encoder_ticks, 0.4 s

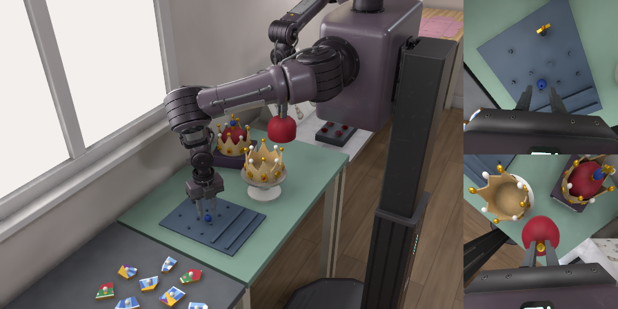R joints 103 40 -114 126 -72 -2 -57, 358 -134 250, 0 0 -100, 78 -63 0, 17. L joints 79 44 -124 93 -49 -10 -73, 424 243 55, 0 0 -100, -52 -86 0, 34. Torso joints 858. Base. Camera -296 1084 966, 49 -68 -54, -83 -56 -5
3215,2503,756,3484,1233,2030,1400,17,2952,2544,640,3107,1489,1934,1218,34,858,0,0,2048

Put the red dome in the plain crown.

3376,2333,791,3467,1261,2214,1495,14,2951,2543,640,3105,1490,1935,1217,34,858,0,0,2048
